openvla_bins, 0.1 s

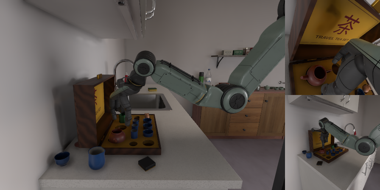R -92 101 621, 0 97 23, -71 -16 69, 45, tips 20 12 149, 19 100 150, 8 53 89, -13 49 80. Base. Camera 354, 0 -97 -23

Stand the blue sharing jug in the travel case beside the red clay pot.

129 131 112 128 123 126 100 128 128 128 128 128 128 128 128 128 128 128 128 128 128 128
